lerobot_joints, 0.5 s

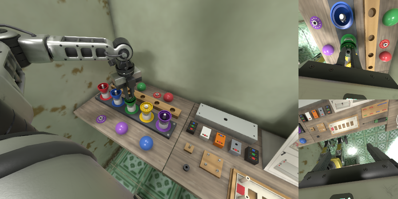R joints 13 124 20 121 -43 98 -143, 265 -305 1211, 0 0 -100, 0 -100 0, 110. L joints 88 73 -98 112 -94 82 -73, 390 334 936, 0 0 -100, 92 -38 0, 16. Torso joints 440. Base. Head 33 46. Camera 107 44 1315, 58 38 -72, 55 -84 0
{"right_j1.pos": 12.9, "right_j2.pos": 124.3, "right_j3.pos": 20.2, "right_j4.pos": 121.2, "right_j5.pos": -43.2, "right_j6.pos": 97.6, "right_j7.pos": -143.1, "right_grip.pos": 100, "left_j1.pos": 88.4, "left_j2.pos": 72.5, "left_j3.pos": -97.8, "left_j4.pos": 111.7, "left_j5.pos": -93.8, "left_j6.pos": 81.8, "left_j7.pos": -73.0, "left_grip.pos": 15, "t1.pos": 440.3, "forward.pos": 0.0, "left.pos": 0.0, "turn_left.pos": 0.0, "pan.pos": 33.1, "tilt.pos": 45.7}

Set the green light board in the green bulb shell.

{"right_j1.pos": 12.9, "right_j2.pos": 124.3, "right_j3.pos": 20.2, "right_j4.pos": 121.2, "right_j5.pos": -43.2, "right_j6.pos": 97.6, "right_j7.pos": -143.1, "right_grip.pos": 100, "left_j1.pos": 86.5, "left_j2.pos": 72.1, "left_j3.pos": -98.4, "left_j4.pos": 111.0, "left_j5.pos": -95.2, "left_j6.pos": 79.5, "left_j7.pos": -73.1, "left_grip.pos": 11, "t1.pos": 440.3, "forward.pos": 0.0, "left.pos": 0.0, "turn_left.pos": 0.0, "pan.pos": 33.0, "tilt.pos": 45.7}
